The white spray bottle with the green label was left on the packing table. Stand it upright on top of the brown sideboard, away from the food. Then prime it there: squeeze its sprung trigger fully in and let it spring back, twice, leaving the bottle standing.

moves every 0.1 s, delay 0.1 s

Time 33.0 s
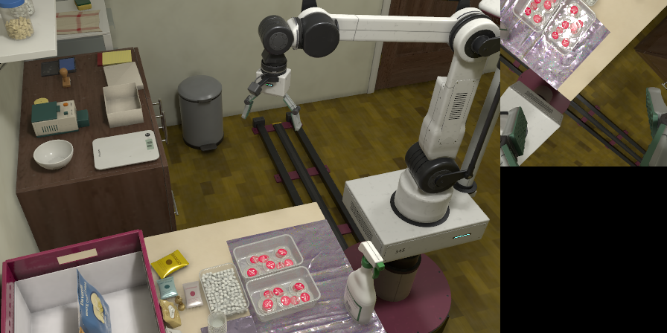C542 R518719529499600492407502537126e645668554

hold
B497500503
B488500511
B476500521
B463501532
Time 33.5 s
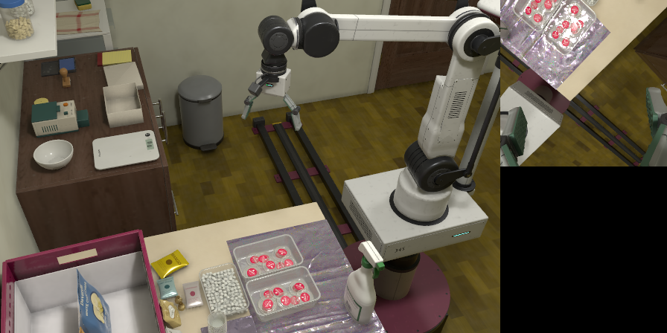C542 R518719529499600493406501535126e645668555

B453502541
B445503549
B439505554
B435509557
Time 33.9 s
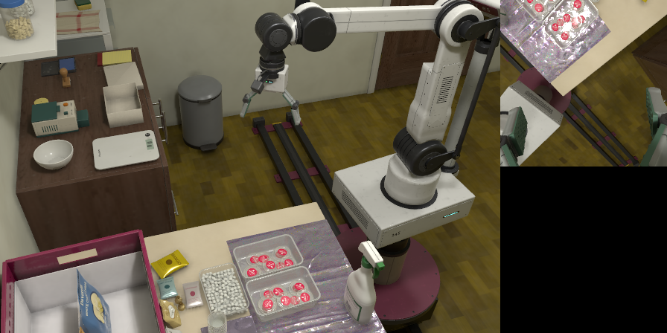C542 R518719533500600493403501523126e640668573

B434512558
B437514558
B441515555
B448516549
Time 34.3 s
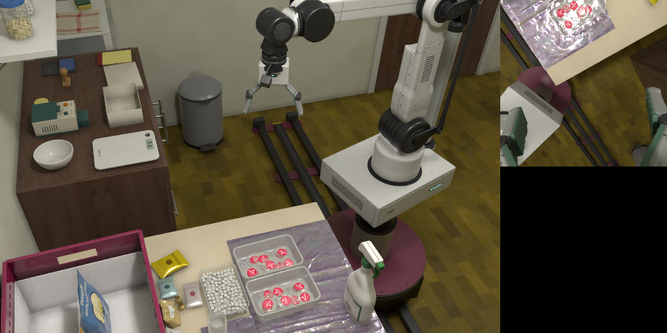C542 R520719541501600493400501506126e634668601

B456516541
B466513532
B477510523
B489506512
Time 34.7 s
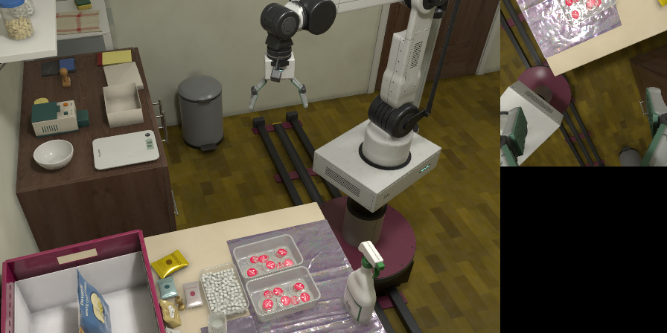C542 R523719547502600493400501495126e629668621

hold
hold
hold
hold
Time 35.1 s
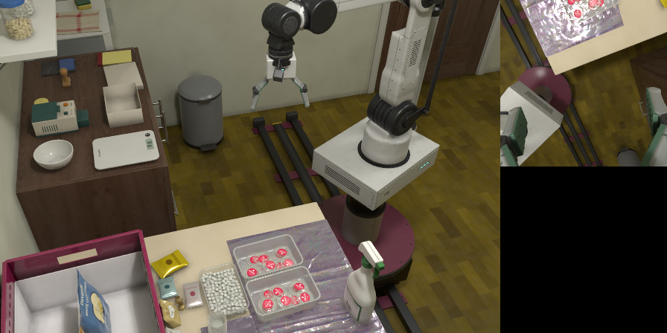C542 R525719547502600493400501494126e629668624

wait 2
R502504492498491501500
R505508482496481502500
R509513470493468503500
R512516462491459505500
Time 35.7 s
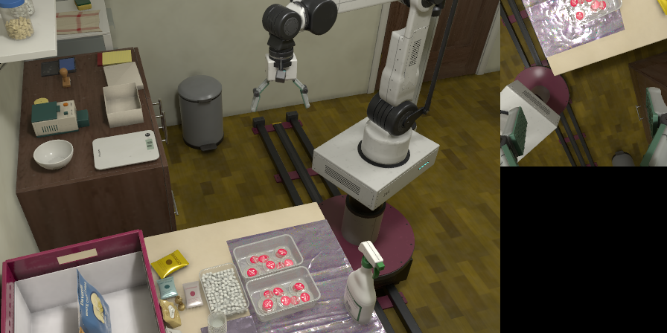C542 R525720545502600491401500485126e629668624

R516518455489452506500
R518519452488448508500
R520520450487446510500
R522520450486446511500
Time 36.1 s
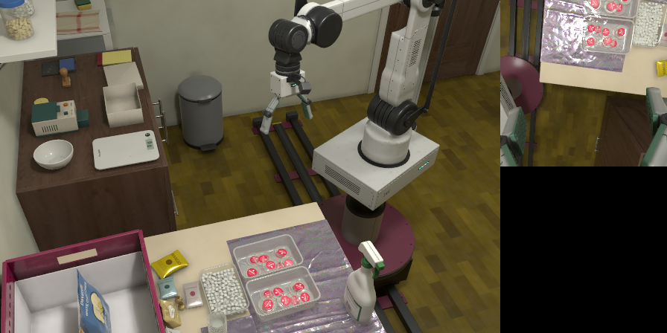C542 R530726532503598481421491439126e628668624

R524519451485446512500
R525518452485446513500
R527517454485447515500
R528517454485448517500
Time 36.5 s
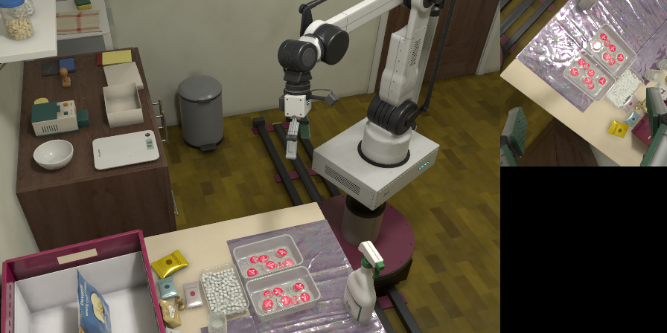C542 R537732515505595468474471408126e627668623

R529517456484448518500
R530516457483449519500
R531515459482449521500
R532515460482451522500
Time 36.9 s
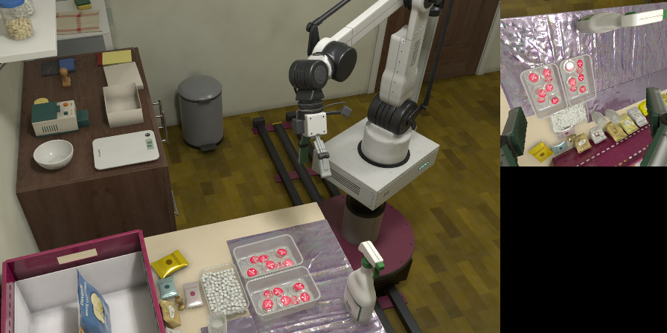C542 R547738500510590457536456418126e626668622

R533514461482451524500
R533514462481452525500
R533514464480453526500
R532514466480455526500
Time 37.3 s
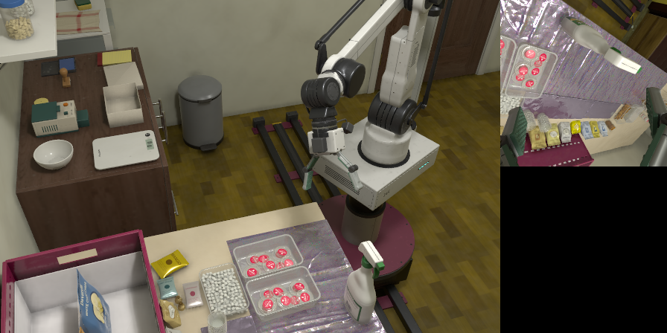C542 R558743487515583446583460462126e626668620

R528512470481460526500
R524511475482466523500
R517509482485473519500
R512507486489480515500
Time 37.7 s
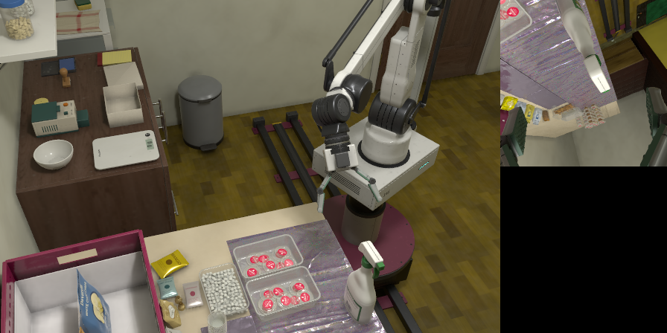C542 R568747477520575436598485513126e624668618

R507503492493488509500
R504502496
hold
hold
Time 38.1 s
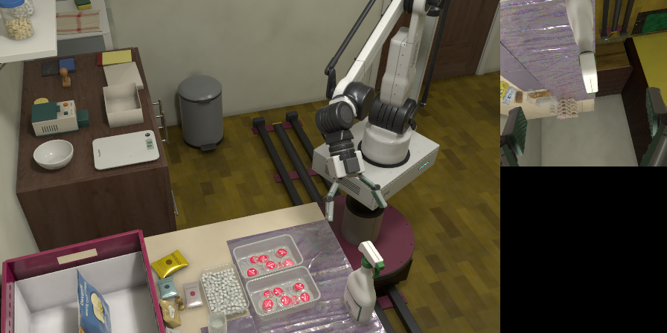C542 R571749473522571433595500531126e624668616

hold
hold
R505509493500500500484
R511519484500500500460
R516529475500501500460
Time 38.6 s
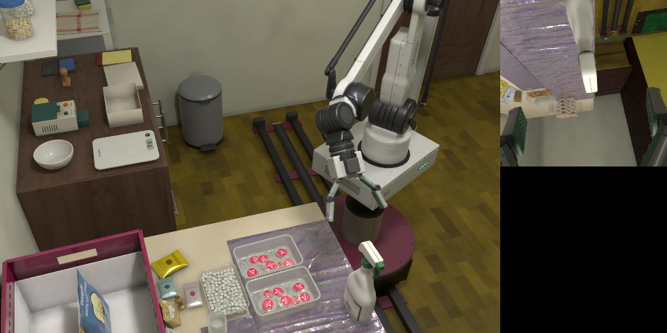C542 R571749473522570433595500531125e623668616

R518533471500501500460
R515532472501501500460
R511528475501500500471
R508521481
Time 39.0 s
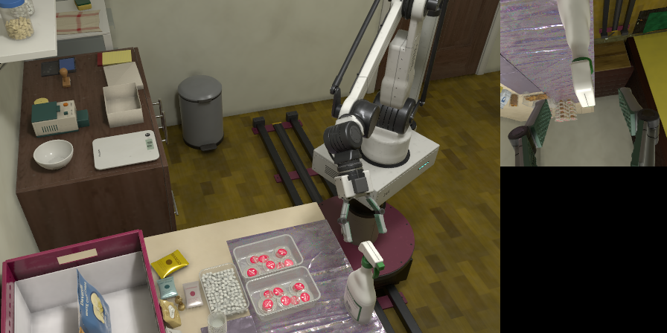C542 R577759464522570432595500531074e620669608

R505515486500500500500
R503509492
hold
hold
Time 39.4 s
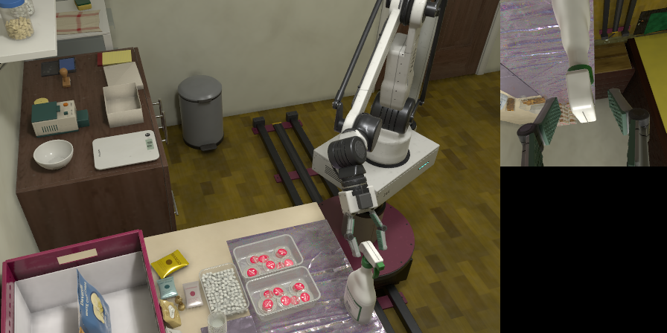C542 R579765458522571433595500531059e618670602

R500500500500500500460
R500500499500500500460
R500500500500500500460
hold
R500500500
hold
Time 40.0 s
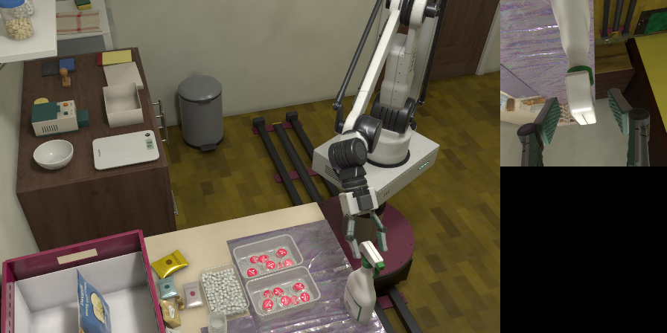C542 R579766458522571433595500530059e617670602

R500500500500500500460
R500500500500500500470
hold
hold
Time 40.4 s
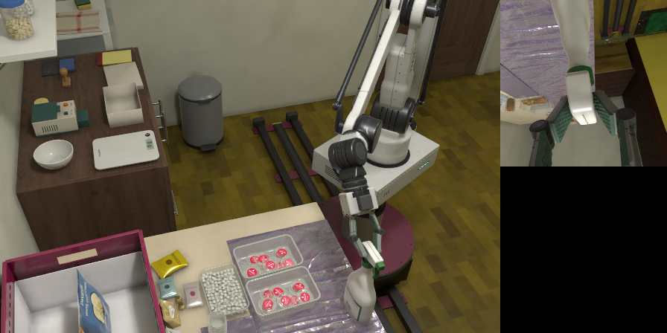C542 R579766458522571433595500530025e617670602

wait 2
R500498500
R500494500e500495500
R500488500e500488500
R500479500e500480500
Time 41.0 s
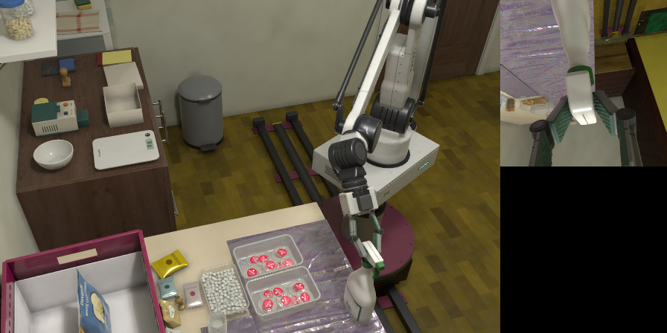C542 R579766458522571433595500530024e617670602

R500473501e501475501
R500465501e502472505
R500464502e502471505
R500464501e502471504
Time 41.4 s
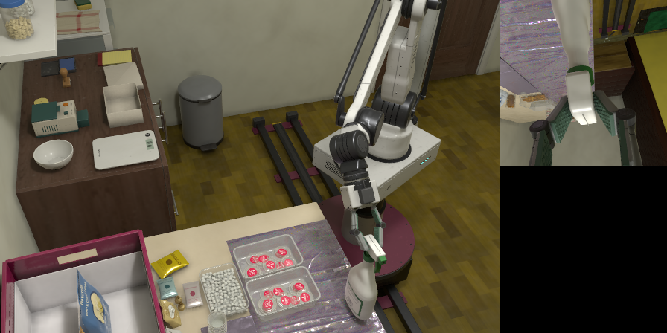C542 R579758458522571433595500530024e618663602

R500468501e501472503
R500471501499500500500e500473501
R500472501e500473501
R500471501e500473501
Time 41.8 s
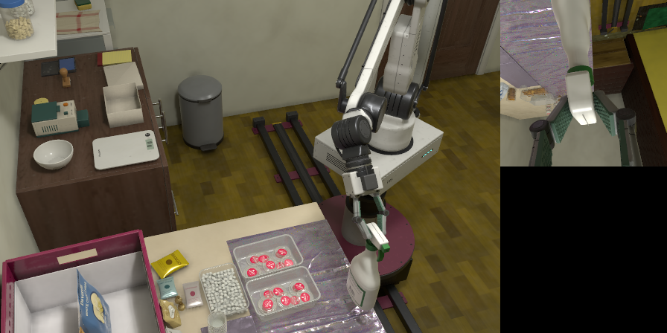C542 R579747458522571433595500530024e618654603

R500472501e500473500
R500472501e500473501
R500472501e500473500
R499472500e500473500
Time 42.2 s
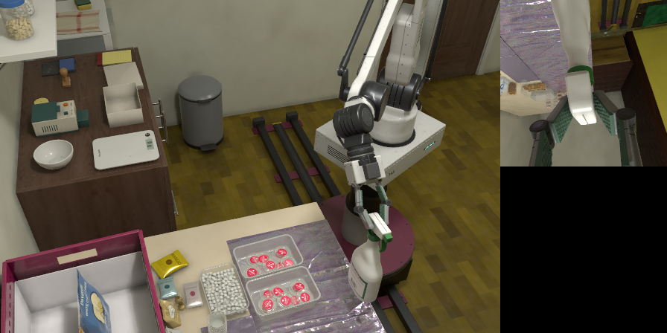C542 R579739458521571433595500530024e618645603

R499471501e500473501
R500471501e500473501
R500472501e500473501
R500472501e500473501
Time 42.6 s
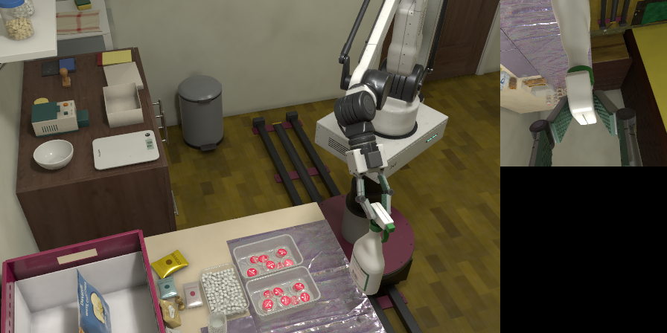C542 R579730458521571433595500530024e618636603

R500473500e500473500
R500477501e499473498
R500483501e499480497
Re499488498
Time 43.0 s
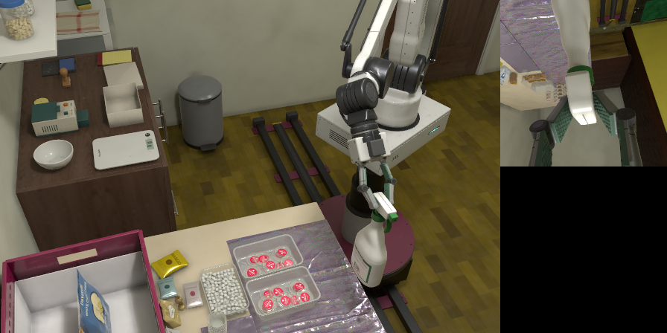C542 R579721458521571433595500530024e618627603

hold
hold
hold
B500500499
B496502494
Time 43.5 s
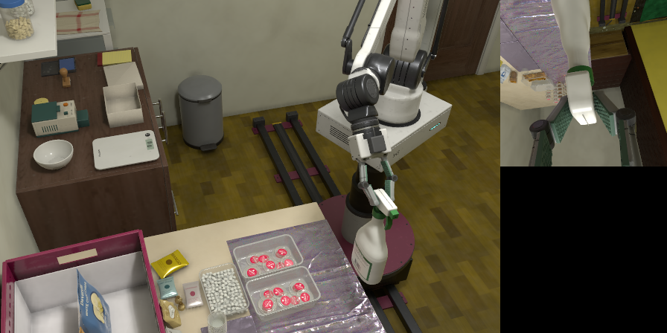C542 R579720458521571433595500530024e617624602

B489505486
B481508476
B474512467
B468515458
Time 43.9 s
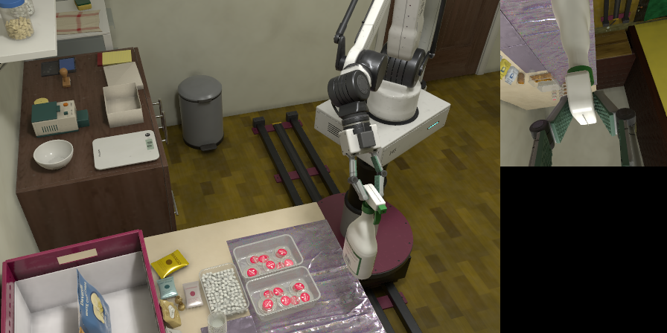C542 R571720464519571432596500527024e615624606

R501497502 B460516451
B453517444
B447517438
B441516433
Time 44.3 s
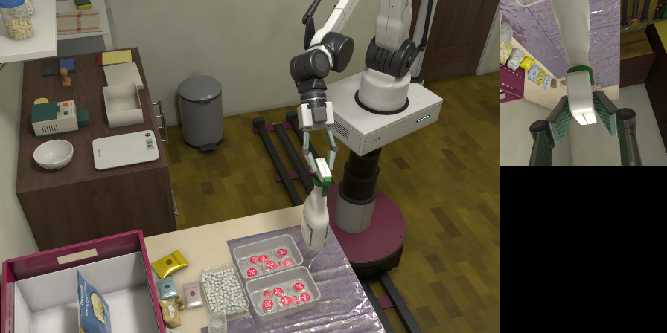C542 R543720490509571430599500513024e607624625

B436515428
B432512425
B429508423
B427505422
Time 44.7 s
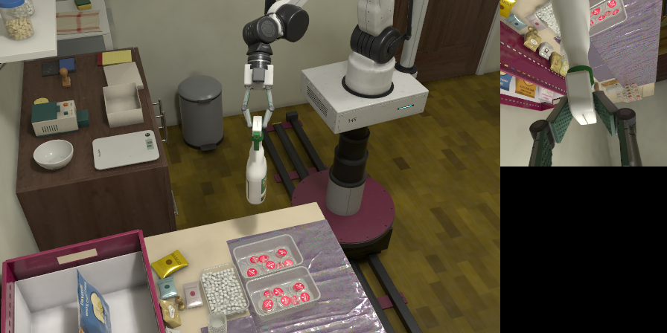C542 R504719535495571429600500492024e594624654

B428501423
B430496424
B433492427
B437489430
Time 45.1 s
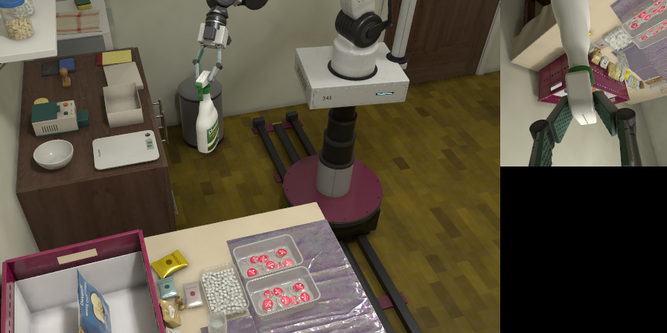C542 R466720593479571433595500470024e581624688

B442487435
B449486440
B456486447
B463486454
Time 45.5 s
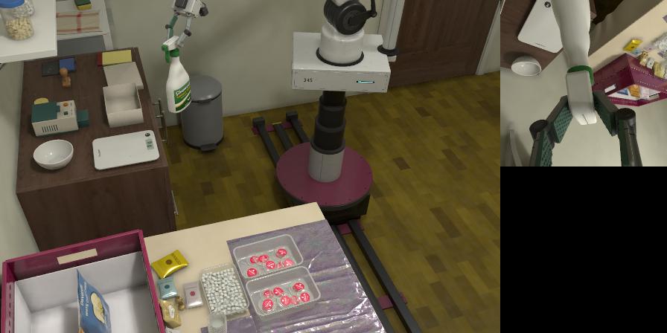C542 R439720646466571438588500452024e570624717

B471487462
B478490471
B485493480
B492496490
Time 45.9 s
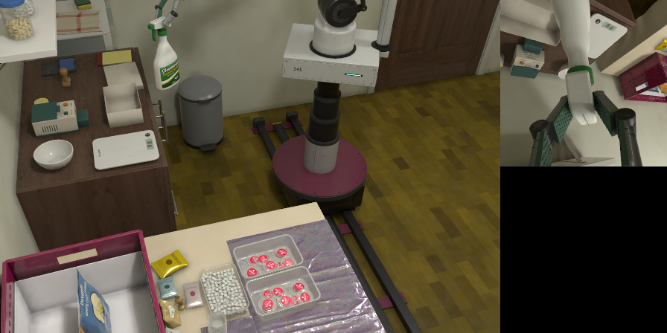C542 R426720679459571442582500442024e565624734

hold
hold
hold
hold
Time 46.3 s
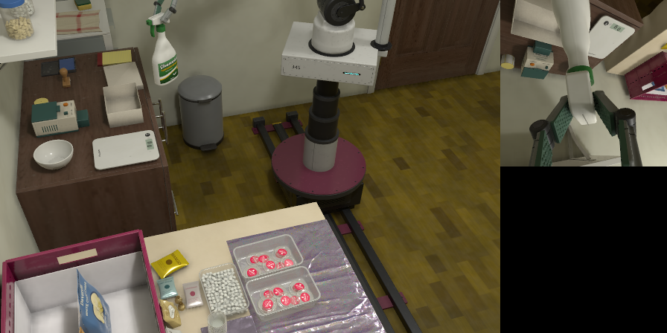C542 R425720683458571443580500441024e564624736

hold
hold
hold
R488498503500502500500
R473498505500506500500
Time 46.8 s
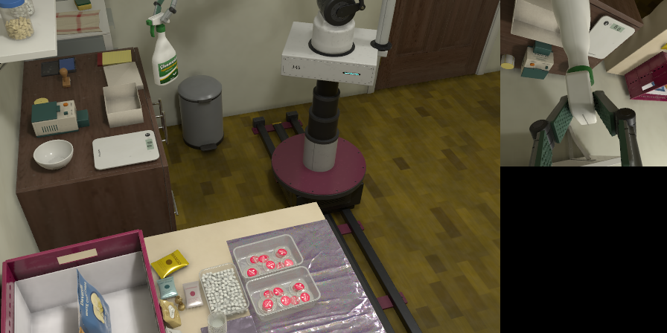C542 R425720683458571443580500441024e564624736

R456498507500515500500
R447498509499523501500
R445498510499530501500
R443498511499534501500
